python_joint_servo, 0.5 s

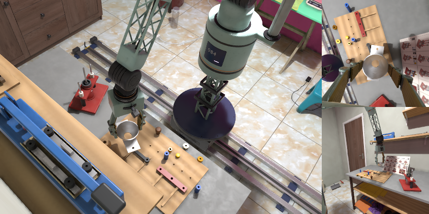R joints 0 48 101 1 30 -66, 830 3 202, 1 1 -100, 90 -43 0, 100. Torso joints 273. Camera 1284 482 1262, -49 -34 -80, -65 76 7
arm.servo_j([0.002, 0.843, 1.756, 0.025, 0.532, -1.147])
arm.gripper.move(0.100)
torso.move(0.273)

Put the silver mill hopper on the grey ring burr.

arm.servo_j([0.166, 0.774, 1.790, 0.000, 0.581, -1.051])
arm.gripper.move(0.091)
